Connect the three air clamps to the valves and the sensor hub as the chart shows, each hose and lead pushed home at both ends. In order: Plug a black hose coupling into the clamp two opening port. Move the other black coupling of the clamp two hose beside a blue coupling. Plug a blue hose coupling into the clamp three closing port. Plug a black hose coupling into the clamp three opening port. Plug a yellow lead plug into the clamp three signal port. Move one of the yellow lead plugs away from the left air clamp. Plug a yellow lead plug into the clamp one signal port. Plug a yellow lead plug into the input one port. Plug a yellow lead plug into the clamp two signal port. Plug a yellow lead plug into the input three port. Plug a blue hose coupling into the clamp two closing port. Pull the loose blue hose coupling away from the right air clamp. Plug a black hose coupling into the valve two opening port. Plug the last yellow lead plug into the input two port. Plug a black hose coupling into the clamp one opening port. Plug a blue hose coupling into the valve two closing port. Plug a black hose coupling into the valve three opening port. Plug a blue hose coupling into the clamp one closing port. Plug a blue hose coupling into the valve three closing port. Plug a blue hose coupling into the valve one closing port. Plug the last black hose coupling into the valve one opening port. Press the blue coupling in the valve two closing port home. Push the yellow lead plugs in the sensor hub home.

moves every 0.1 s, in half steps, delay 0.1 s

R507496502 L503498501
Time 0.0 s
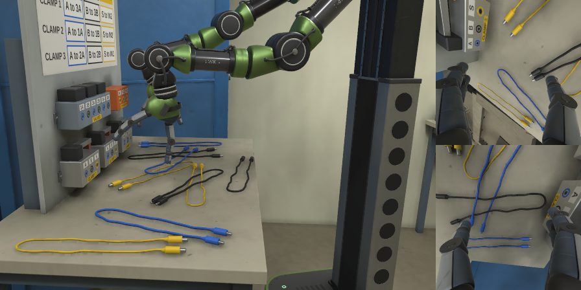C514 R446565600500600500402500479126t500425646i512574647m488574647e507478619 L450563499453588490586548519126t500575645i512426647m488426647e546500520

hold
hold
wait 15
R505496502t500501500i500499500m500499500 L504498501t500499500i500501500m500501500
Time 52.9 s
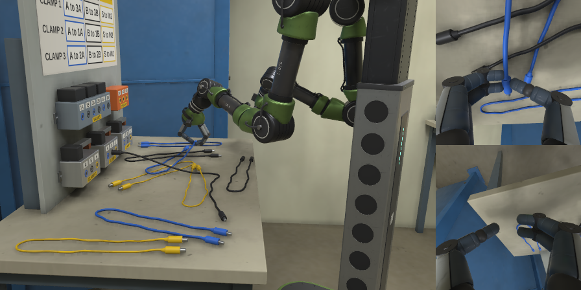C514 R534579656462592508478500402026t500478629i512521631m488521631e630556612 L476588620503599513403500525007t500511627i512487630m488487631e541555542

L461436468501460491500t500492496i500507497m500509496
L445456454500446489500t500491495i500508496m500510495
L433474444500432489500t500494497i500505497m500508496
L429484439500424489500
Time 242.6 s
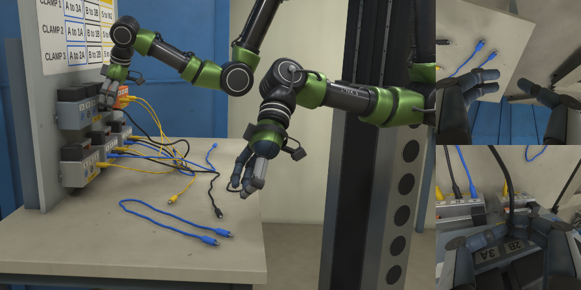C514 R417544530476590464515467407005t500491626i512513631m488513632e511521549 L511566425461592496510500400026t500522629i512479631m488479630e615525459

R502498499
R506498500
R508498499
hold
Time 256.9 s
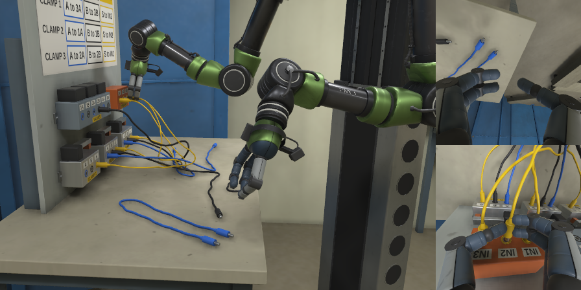C514 R424544590482598487517490402006t500489628i512513631m488512631e514522562 L510566425461592496510500400026t500522629i512479631m488479630e615525459

R492500501
R491498499t500507496i500492496
R491498499t500508495i500491495m500492495
Rt500509495m500491495
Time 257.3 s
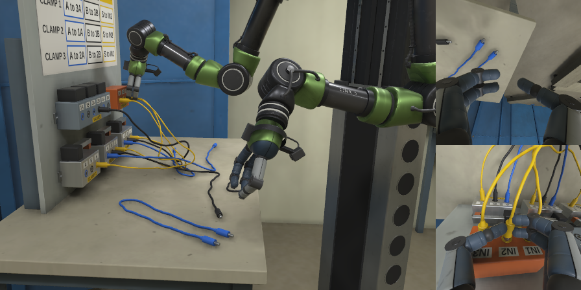C514 R423544590482598487517490402006t500490628i512513631m488512631e513522562 L510566425461592496510500400026t500522629i512479631m488479630e615525459

Rt500510494i500490494m500490494
hold
hold
R494496500t500513492i500487493m500487493
R488496502t500513491i500486492m500487492
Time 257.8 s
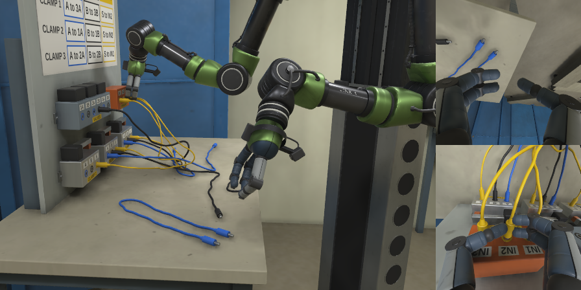C514 R422544590482598487517490402006t500490627i512514631m488512631e512522562 L510566425461592496510500400026t500522629i512479631m488479630e615525459

R482496502t500513491m500486492
R475496503t500513491
R473494501
R473494501
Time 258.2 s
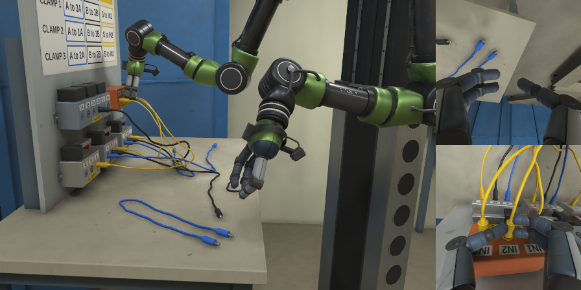C514 R421544590483598487517490402005t500491627i512513631m488513631e511521563 L511566425461592496510500400026t500522629i512479631m488479630e615525459

hold
hold
R479494501
hold
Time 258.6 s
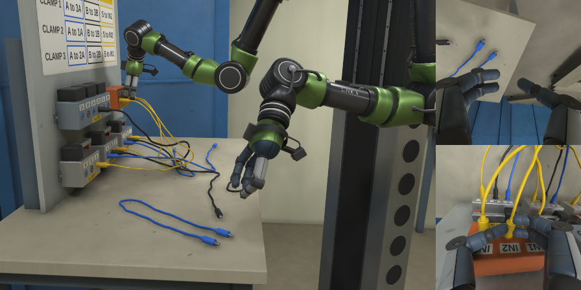C514 R421544590483598487517490402005t500491627i512514631m488513631e510521563 L511566425461592496510500400026t500522629i512479631m488479630e615525459

hold
R485494501
R494496500
R502496499
R508496499
hold
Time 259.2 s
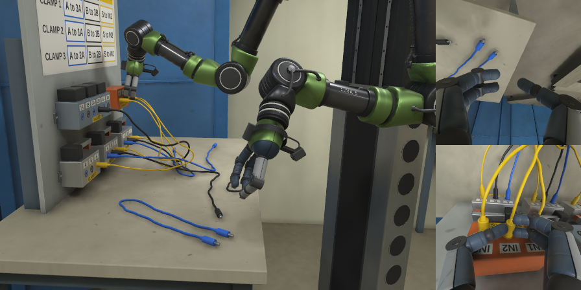C514 R421544590482598487517490402005t500491627i512513631m488513631e511521562 L510566425461592496510500400026t500522629i512479631m488479630e615525459

hold
R506496498
hold
hold
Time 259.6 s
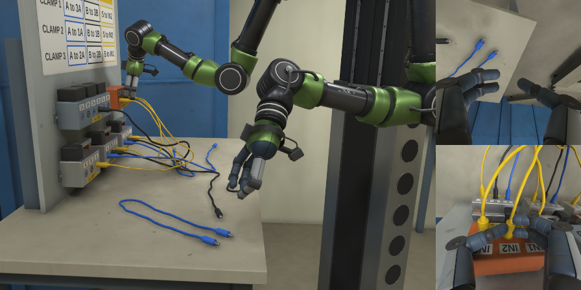C514 R421544590482598487517490402005t500491627i512513631m488513631e512522562 L510566425461592496510500400026t500522629i512479631m488479630e615525459

hold
Rt500511493i500488493m500487493 L505504509500506500500
Rt500503498i500495496m500495496 L510508522501514497500
Rt500493502i500503499m500503499 L515518546500530494500
Rt500489502i500505499m500506499 L520524565498544490500
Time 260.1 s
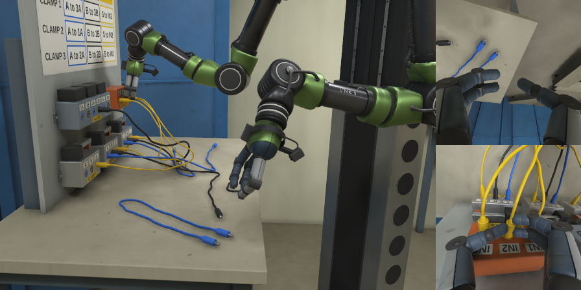C514 R421544590482598487517490402006t500490627i512513631m488513631e512522562 L511567427462592498505500400026t500522629i512479631m488479630e617525459

Rt500489503i500506500m500507500 L524534589498558488500
Rm500505500 L528542605497568486500
R504494501t500497501i500502500m500502500 L529546615495574487500
R508490499t500498501 L530548619495578487500
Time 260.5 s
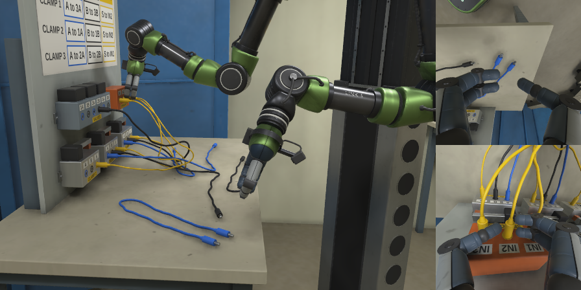C514 R422544590482598487517490402021t500481629i512519631m488519631e512522562 L514573442470595507474499404026t500522629i512479631m488479630e623523455

R520480497 L532548622496578489500
R533472490500498500500 L532548622496576489500
R551468471501496502500t500501500 L531544614495572491500
R567472450501492504500t500499500i500502500m500502500 L526538601495564493500
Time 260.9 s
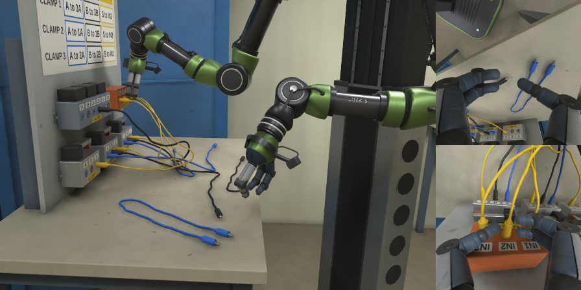C514 R425541590482598487517491402023t500479630i512519630m488519630e514522562 L519581462481597514436499424026t500522629i512479631m488479630e625522447

R582484421503486508500 L522530577498550494500
R591496399503482509500 L515520554499534496500
R597508380502480510500 L509510531501520497500
R600514370502478510500 L505504515
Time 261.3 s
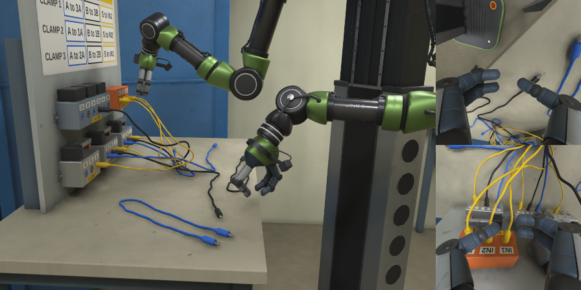C514 R437539577479597488525493403025t500478630i512521630m488521631e530527556 L522586474489598516417500444026t500522629i512479631m488479630e623522443

R601516368500478513500
R599518368500476513500
R592516379500478511500
R581516394499480509500
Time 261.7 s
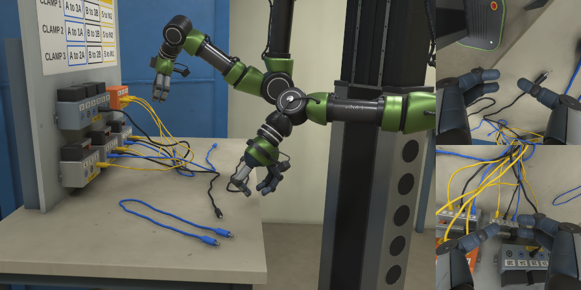C514 R453541555474596486537497407026t500478630i512521630m488521631e552528556 L523586475490598517416500446026t500522629i512479631m488479630e623522443

R562512418498484507500
R543510442498488507500
R524506466
hold
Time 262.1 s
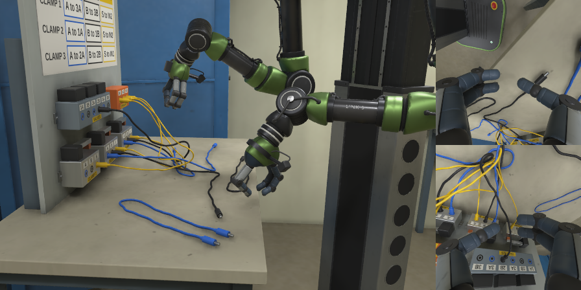C514 R463543542471594484545499411026t500478630i512521630m488521631e561526561 L523586475489598517416500446026t500522629i512479631m488479630e623522443

hold
hold
hold
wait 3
R501500502
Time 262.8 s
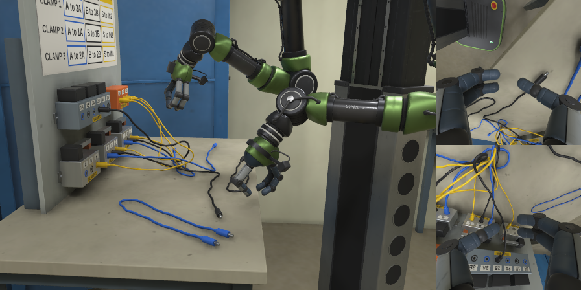C514 R463544541471594483546499411026t500478630i512521630m488521631e562526561 L523586475489598517416500446026t500522629i512479631m488479630e623522443

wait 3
B500499497
B498494489
B495487478
B492481465
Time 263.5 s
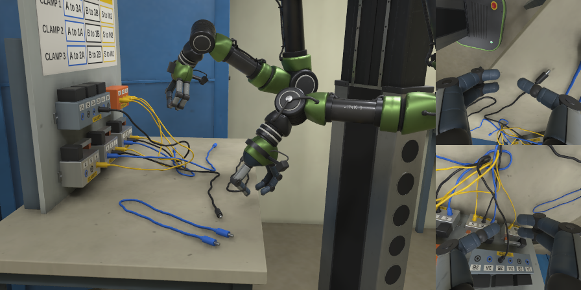C514 R464543546470594485543499410026t500478630i512521630m488521631e563526564 L521586479490598518414501449026t500522629i512479631m488479630e620522444

L501498508498500501500 B490475453
B488469443
B486464435
B484461428
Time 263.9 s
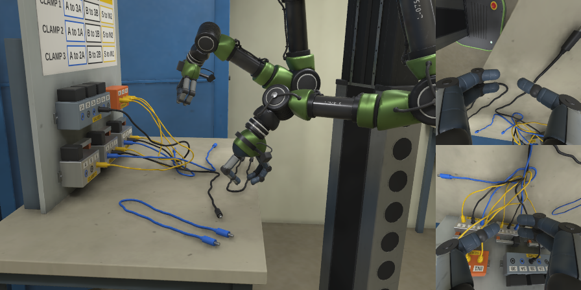C514 R470544578468594489528499404026t500478630i512521630m488521631e571526580 L516586503493598519407500462026t500522629i512479631m488479630e609522453

B482459422
B481457419
B481456418
B481457419
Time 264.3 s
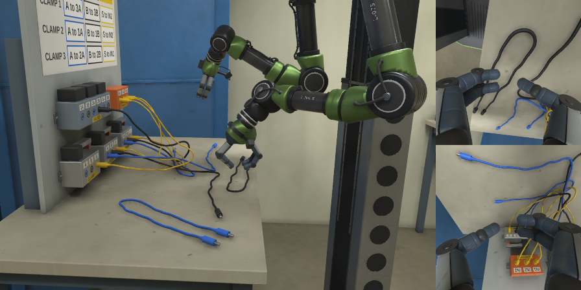C514 R488544622466594497506499400026t500478630i512521630m488521631e586526601 L516586538497598520401500484026t500522629i512479631m488479630e595522468

B482459421
B483461426
R502498495 B485464433
B487468441
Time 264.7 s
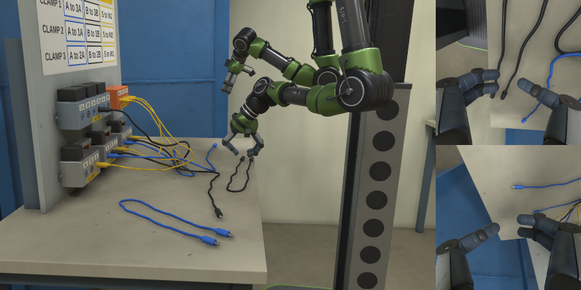C514 R513544659466594504485498401026t500478630i512521630m488521631e605526617 L523586571501598520400500506026t500522629i512479631m488479630e585522485

B489473450
B492479461
B495486474
B498493486
